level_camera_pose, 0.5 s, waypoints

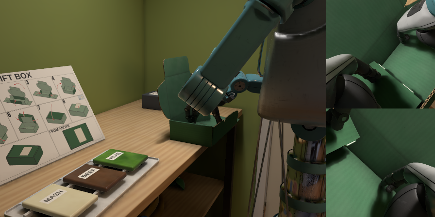R 178 366 1163, -3 100 1, -88 -4 48, 96, tips 15 -13 123, 21 105 124, 4 104 125. L 148 293 1021, 17 98 -9, 73 -19 -66, 96, tips 15 12 123, 21 -104 125, 6 -106 125. Base. Camera 1181, 0 24 97, 100 0 0
R545591541497600501412496548096t500500500i500500500m500500500 L537573505517598491573481434096t500500500i500500500m500500500 B500500500

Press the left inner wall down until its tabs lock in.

R545594541499600500412499548096t500501500i500501500m501507500 L533575507541585468567448447096i500498500m497499500
